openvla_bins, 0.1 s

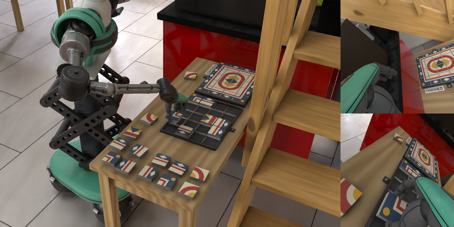R 14 5 1714, 0 80 60, 46 -53 71, 51, tips 15 14 124, 23 80 126, 7 80 126, -10 43 56, -22 42 51. L 135 -566 1938, -1 80 59, -99 -10 12, 96, tips 15 12 123, 21 -106 124, 4 -106 125, -13 -107 122, -28 -104 102. Camera 1081, 1 -80 -60

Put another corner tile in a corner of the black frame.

126 133 125 129 129 128 95 128 131 127 128 127 128 127 127 128 128 128 128 128 128 128 128 128 128 128 128 128 255 128 128 128 128 128 128 128 128 128 128 128 128 128 128 128
